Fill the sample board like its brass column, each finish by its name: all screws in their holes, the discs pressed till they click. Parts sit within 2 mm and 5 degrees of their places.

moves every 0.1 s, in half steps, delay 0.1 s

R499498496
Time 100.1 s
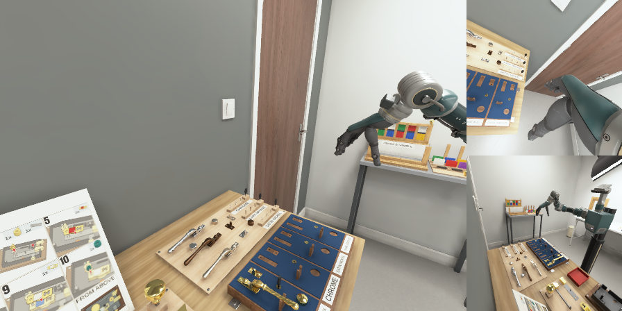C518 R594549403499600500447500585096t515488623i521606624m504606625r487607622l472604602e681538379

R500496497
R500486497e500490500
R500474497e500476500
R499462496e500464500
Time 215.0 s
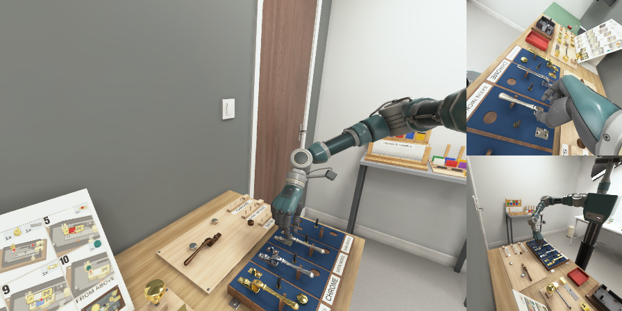C518 R542603386509599489426499432013t515527624i515567626m506544574r490540566l479539560e626519409

R446492497507536505500
R443498497507538505500e477500503
R443500497508538504500e475496505
R445498496508538504500
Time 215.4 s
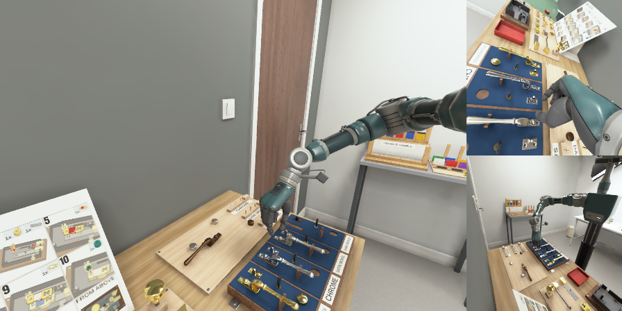C518 R530602386504600492411500454013t515527624i515567626m506544574r490540566l479539560e622519409

R445498496508538504500
R445498496508538504500
R445498496510538502500
R445500496510538502500
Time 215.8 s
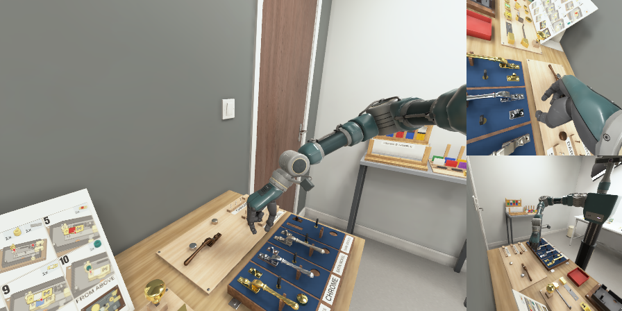C518 R518602386501600498402500480013t515527624i515567626m506544574r490540566l479539560e614520410

R443500497508540501500
R442498498508540501500
R442498498510540502500
R443498497511538501500
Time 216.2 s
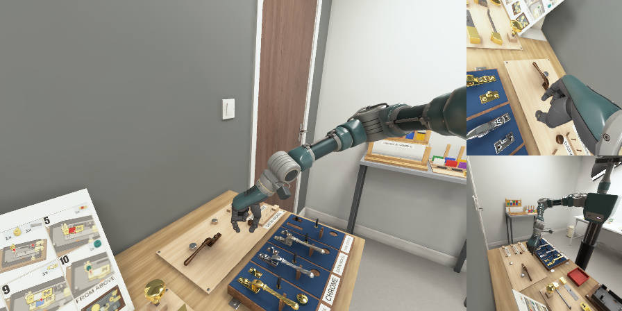C518 R506602387500600503400500508013t515527624i515567626m506544574r490540566l479539560e604527408

R443498497510538500500
R442498496509538498500e429522483
R443500497509538498500e425518478
R442498498509538498500
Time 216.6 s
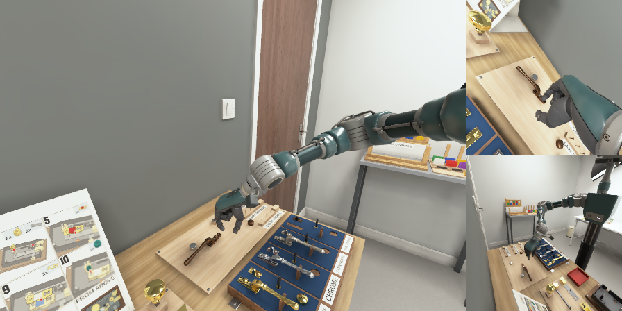C518 R494602387503600509406500535013t515527624i515567626m506544574r490540566l479539560e590532405

R443498497507538496500
R443506497509538495500
R446514497509536495500
R461526496506526498500
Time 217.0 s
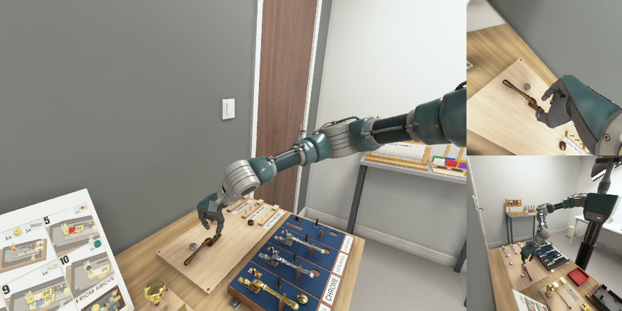C518 R482604387509599513420500560013t515527624i515567626m506544574r490540566l479539560e573537397

R479532496504514499500
R494522499
hold
R502500499
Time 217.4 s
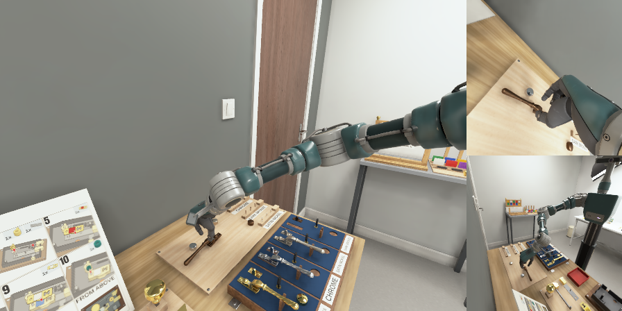C518 R479608387511598514424499565013t515527624i515567626m506544574r490540566l479539560e569539393

R500500497500500500500
hold
R500500497
R500512497
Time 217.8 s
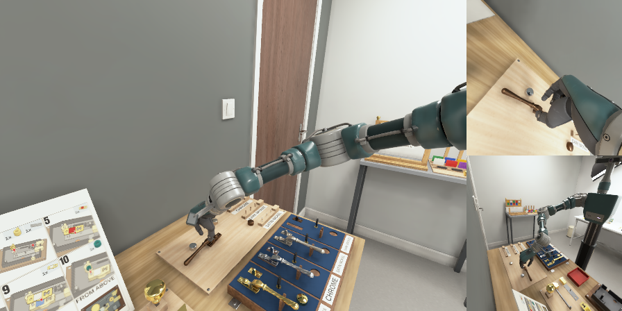C518 R479608387511598514424500565013t515527624i515567626m506544574r490540566l479539560e569540393

R500524497
R501528494e494508492
R500522497
R500512497
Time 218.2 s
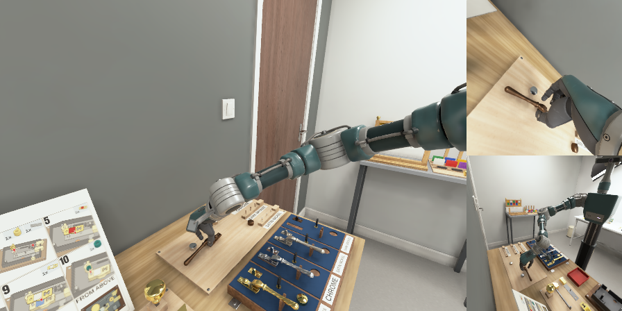C518 R479614387511598514424500565013t515527624i515567626m506544574r490540566l479539560e568541392

hold
hold
Rt500503500i500496500
Rt500505500i500493500
Rt500505500i501493500
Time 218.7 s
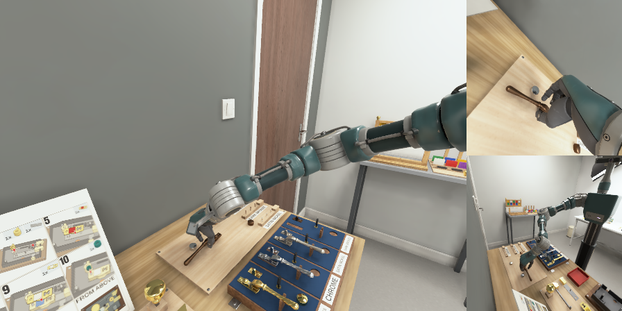C518 R479614387511598514424499565011t515528624i515565626m506544574r490540566l479539560e568542391

Rt500504500i501493500
Rt500504500i501493500
Rt500504500i501493500
Rt500501500i500497499
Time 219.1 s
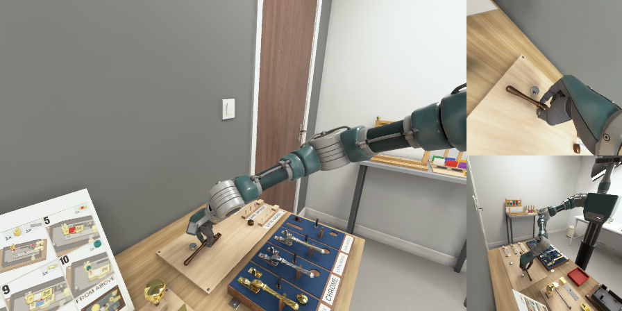C518 R478614387511598514424500565003t515533625i516558627m506544574r490540566l479539560e568542391

Rt500505498i501492497m500500499r500500499l500500499
Rt501511496i502488494m500500497r500500497l501500497
Rt502517494i503487494
Ri502488494m500500497r500500497l501501497
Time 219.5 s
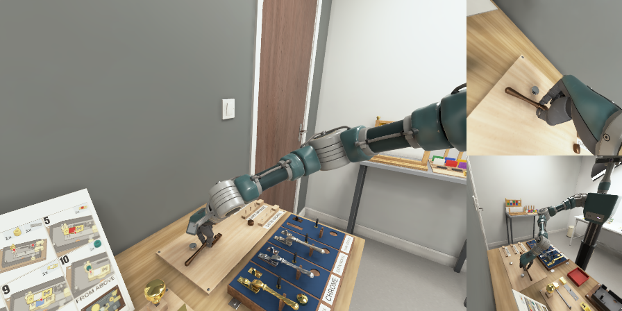C518 R479614387511598514424500565002t515532624i516554626m506544572r490540564l479539558e568542391

Rt502518495i502485495m500500497r500500497l501501497
Ri502483494m500500497
Rm500500497r500500497l500500498
Ri503481493m500500497r500500497l500500498
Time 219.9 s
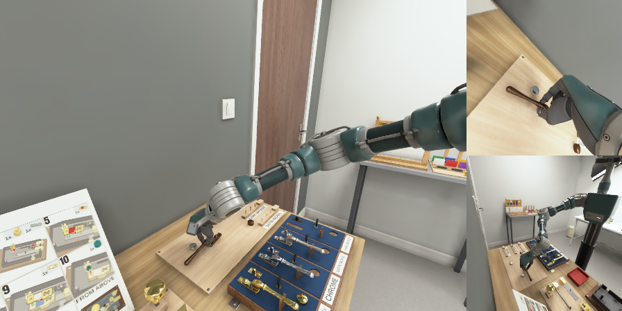C518 R479614387511598514424500565000t515535624i516556626m506544568r490540561l479540554e568542391

R502496499m500500497l500500498
R502484499m500500497r500501497l500501498
R502468499
R507448499498496501500m500501498
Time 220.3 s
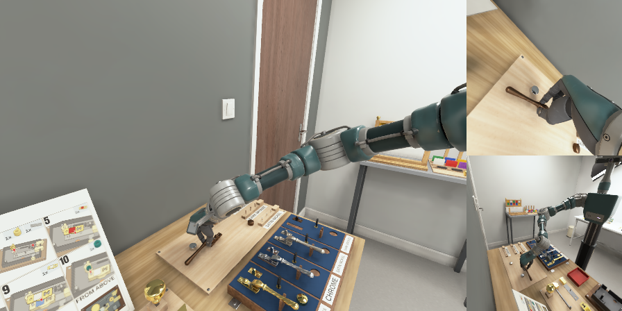C518 R479612387511598514424500565000t515534624i516555626m507544565r490541558l479540552e568540392

R517434499497492500500
R538434505494482499500r499501499l500501499
R556442508493472501500e572462550
R568460514490464500500e587460550
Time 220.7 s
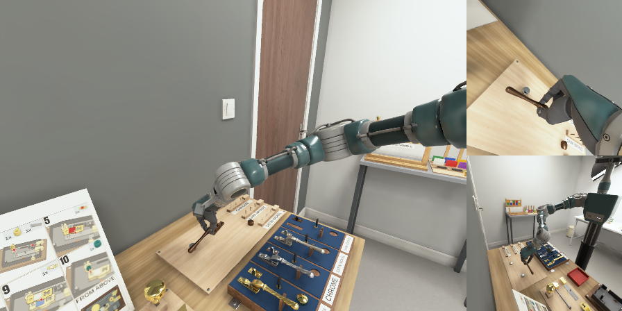C518 R484600388509599512418501557001t515534624i516555626m507545563r490541556l478541551e579534400

R571480511489462499500r500502499e588466542
R570492513489464499500
R570496513490464498500
R570498513490462498500
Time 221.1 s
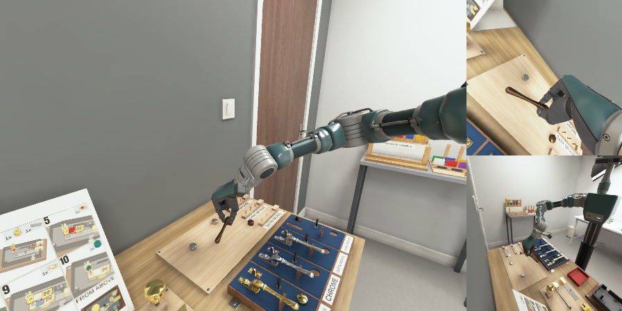C518 R499596391507600507406504533001t515534624i516555626m507545563r490543556l478542551e597527408

R570500513490462498500
R570500513489464496500
R570498513491464495500
R570498513492464494500
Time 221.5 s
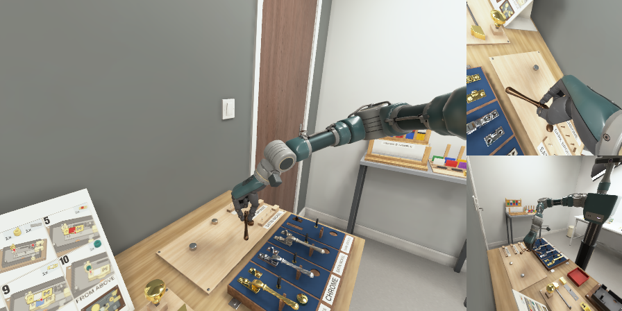C518 R513596394508600502401508506001t515534624i516555626m507545563r490543556l478542550e612522410

R570498513492464494500
R569498511492462494500
R569498511492462494500
R569500511491462492500
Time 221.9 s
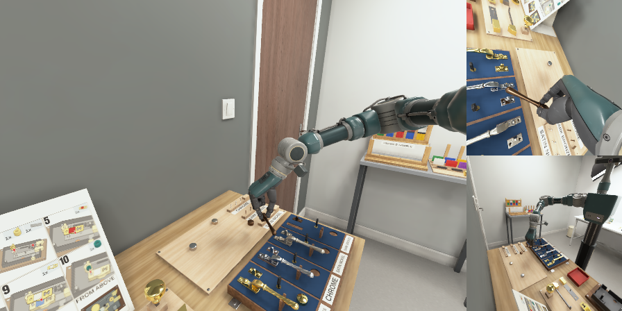C518 R528596397512599499403512479001t515534624i516555626m507545563r490543556l478542550e623518409

R569498511492462491500
R569498511495462491500
R569498511495462491500
R569500511495462491500
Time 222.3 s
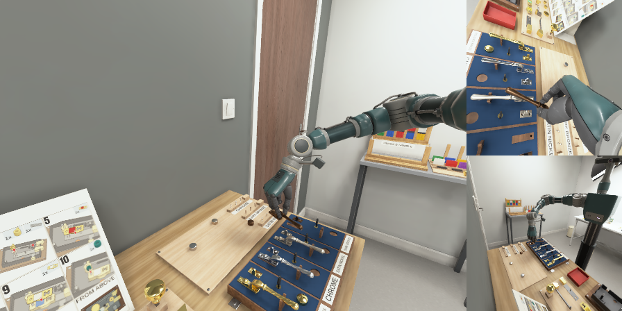C518 R543596400518598499413516453001t515534624i516555626m507545563r490543556l478542550e630516408

R569500511495464491500
R566506511497464490500
R559514509497468490500
R539528504498478494500t503517494
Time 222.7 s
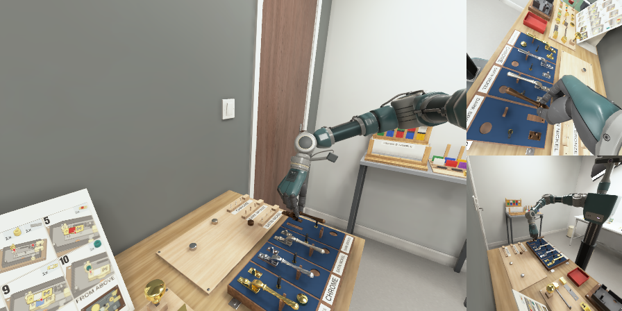C518 R557598403525597501429519432001t515534624i516555626m507545563r490543556l478542550e633515407

R520534499500490497500
R506524498
hold
hold
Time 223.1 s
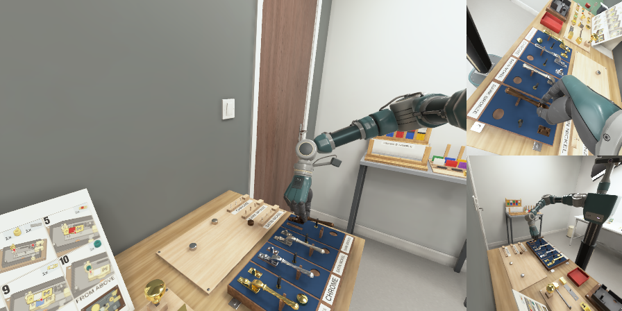C518 R561603404527596503435520427001t515534624i516555626m507545563r490543556l478542550e632516407

hold
R500506497496502498500e490496503
R500514497495502497500e483504504
R497514497492504494500
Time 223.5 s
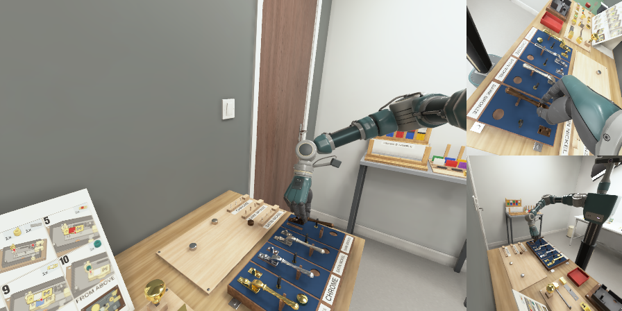C518 R561604404528596501434519427001t515534624i516555626m507545563r490543556l478542550e630516408

R497510497492502491500
R499504496495494494500
R500500497496486498500
R502498499493486504500
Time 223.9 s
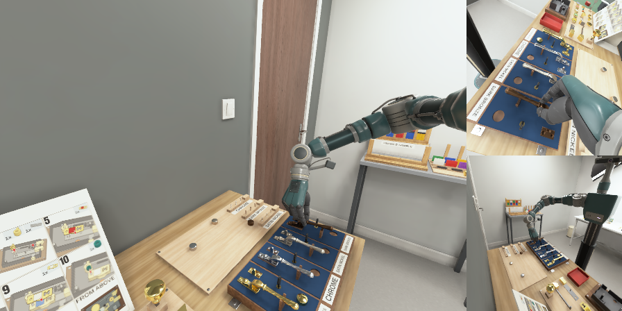C518 R561607403532595497437519425001t515534624i516555626m507545563r490543556l478542550e627518408

R503498503488490507500
R505498506482498512500
R505500509477504516500
R503500510484508515500
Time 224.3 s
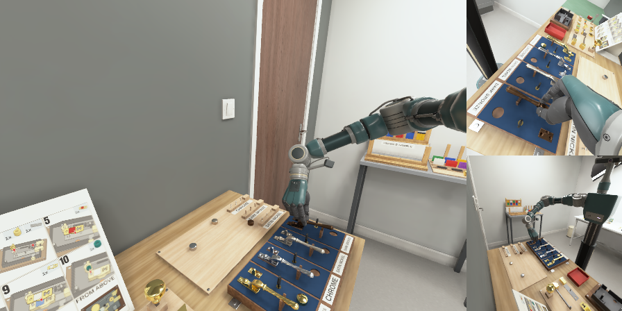C518 R561607404526596488440506420001t516534624i516555626m507545563r490543556l478542550e627520408

R499500506495510509500
R500500500502508506500
R499504496507504505500
R501506494508502506500
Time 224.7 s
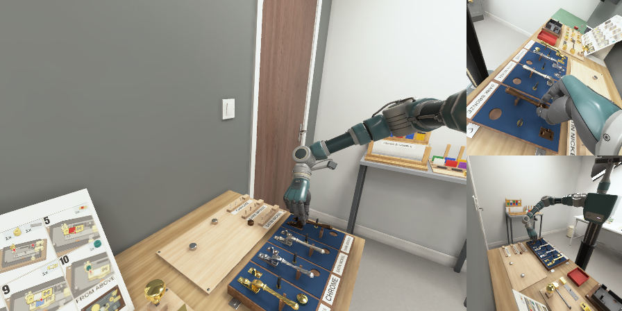C518 R561607406518597483435499424001t516534624i516555626m507545563r490543556l478542550e629519408

R503506495509502508500
R505506496508500509500
R505504496506500508500
R502502496
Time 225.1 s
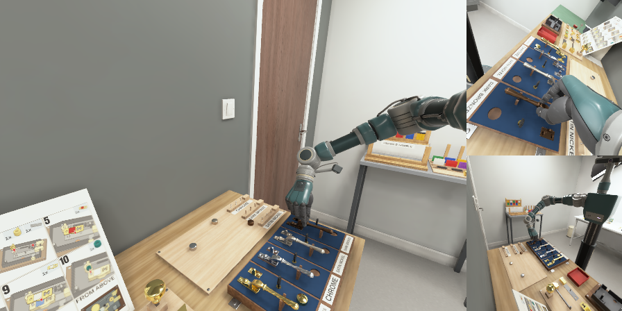C518 R562609405512599488435499424001t516534624i516555626m507545563r490543556l478542550e632518407

hold
R500498497501500502500
hold
hold
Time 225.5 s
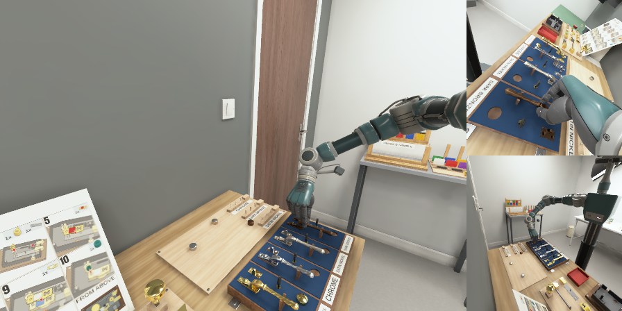C518 R562609405511599490435499424001t516534624i516555626m507545563r490543556l478542550e633518407

R500500497t502512496i502486495
Rt501504499i501495499
Rt500499500i500501500
Rt500499500i500501500
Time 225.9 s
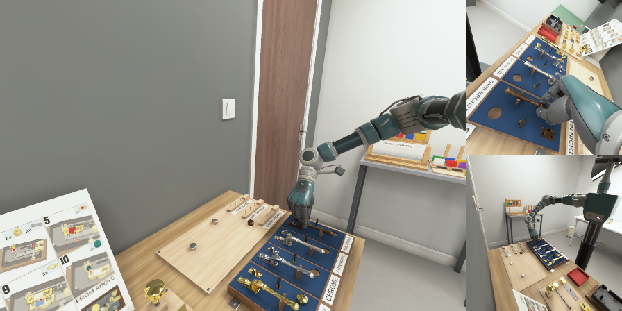C518 R562609405511599490435499424002t516533625i516556627m507545563r490543556l478542550e633518407

Rt500499500i500502500
Rt500499500i499504500
Rt500496499i499509499m500500502r500499501l500499501
Rt500492499i498519498m500499506r500499502l501497503
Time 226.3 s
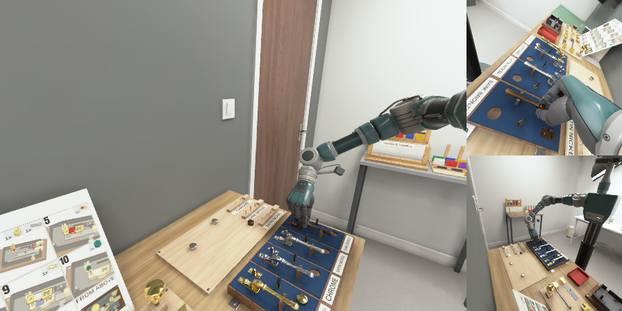C518 R561609405511599490435499424006t516530625i516558627m507545564r490543556l478541551e633518407

Rt500494499i499513497m500498505r500498506l500499504
Rt499498500i499505499m500498505r500499504l500499503
Rt500503500i500497500m500499504r500499506l501500506
Ri500496501r500499505l501499504
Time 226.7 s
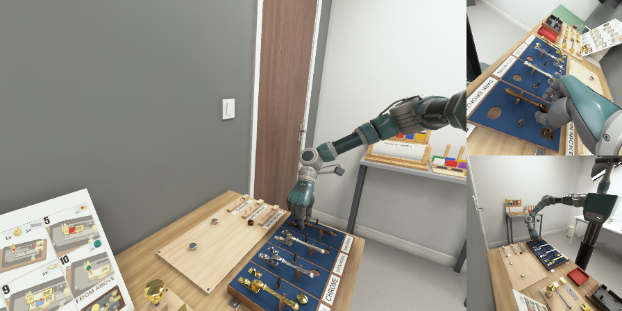C518 R562609405511599490435499424015t515526624i515569625m507542570r490541561l478539556e633518407

Rm500500502l501500504
Rm500501502
Rr500500501l500500501
R500496497t500496501i500503500
R500482497t500493501i500507500m499501501
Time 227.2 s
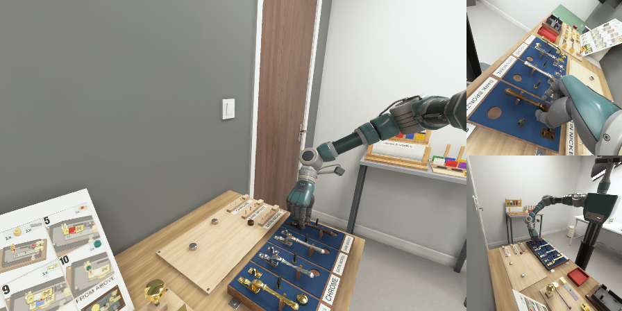C518 R562609405511599490435499424013t515527624i515567626m507543573r490540566l479539559e633518407

R496466495500504500500i500506500
R478462492501514502500m500500501
R457470489503528500500
R443484487503536500500
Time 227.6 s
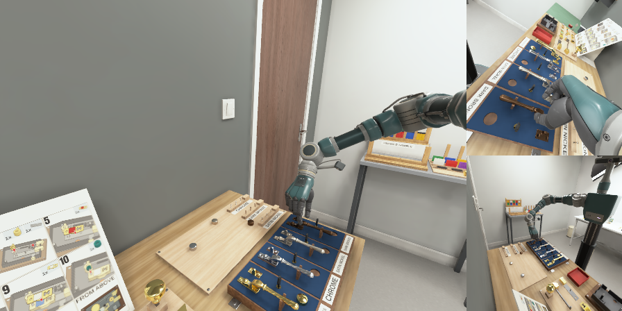C518 R557603404510599489427500431022t515521625i515573626m506543574r490540566l479539559e635516407

R439494485503538503500
R439498485503540503500
R439498485504540502500
R440498484504540502500
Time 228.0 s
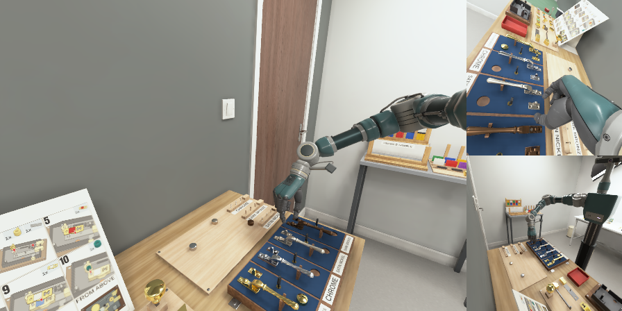C518 R544602402505599489411500455022t515521625i515573626m506543574r490540566l479539559e632517407

R440498484504540502500e477500506
R439498485503540500500
R438498484503540500500
R439500483503540500500
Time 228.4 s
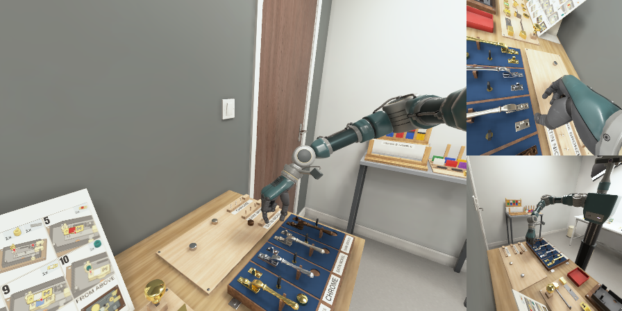C518 R531602399502599490402500482022t515521625i515573626m506543574r490540566l479539559e626518409

R440498484504540502500
R440498484504540502500
R439498483503540500500
R438500484503540500500
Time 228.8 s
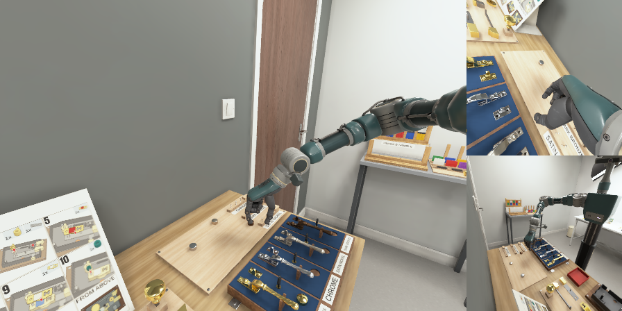C518 R518602397499600492401500510022t515521625i515573626m506543574r490540566l479539559e617521410

R437498487503542500500
R437498487504542499500
R437496487504542499500
R439498485504540499500
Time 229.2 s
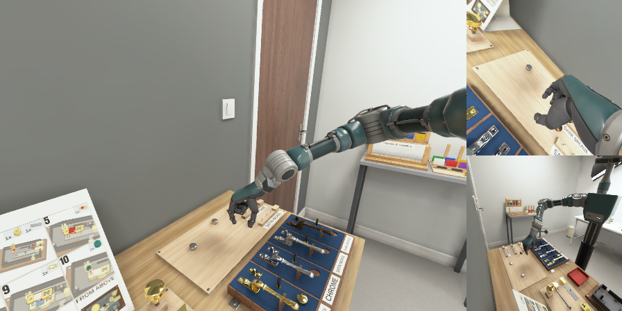C518 R504602394498600494408500539022t515521625i515573626m506543574r490540566l479539559e604528408

R439498485504540499500e426526483
R438500484504540499500e421522479
R438498484504540499500
R438498484503540497500
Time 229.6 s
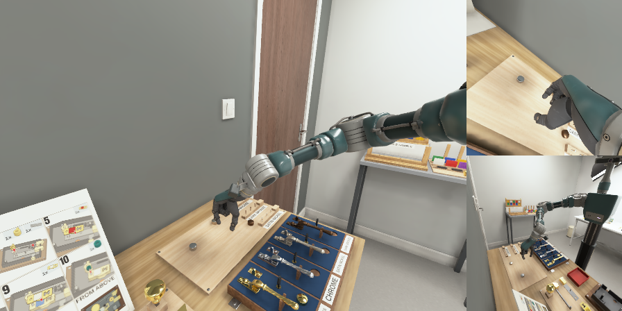C518 R491602392498600497423500564022t515521625i515573626m506543574r490540566l479539559e588534404

R439498485502540499500
R439500485502540499500
R439502485503538497500
R440512484503538497500
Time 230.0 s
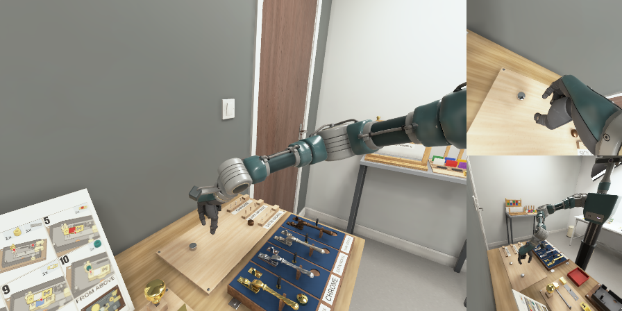C518 R477602390499600498445501584022t515521625i515573626m506543574r490540566l479539559e570538395

R446526487503534497500
R464538491502524499500
R482538494503512500500e468512467
R497526497
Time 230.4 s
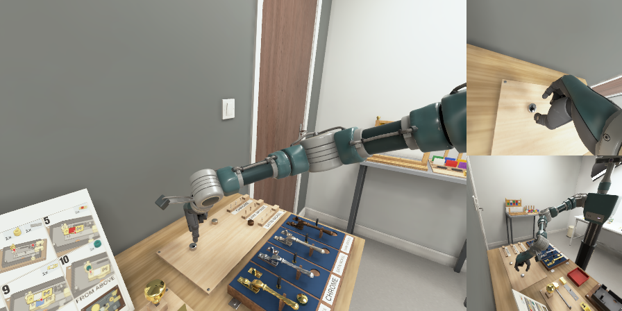C518 R469610388500600500461500592022t515521625i515573626m506543574r490540566l479539559e559542384

R500506497501502502500
hold
R500498497500500500500
hold
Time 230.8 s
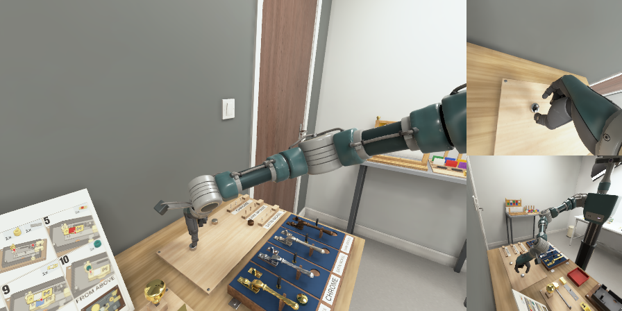C518 R469611388500600500462500593022t515521625i515573626m506543574r490540566l479539559e558542384

hold
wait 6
R502514496
R501530494
R501534494
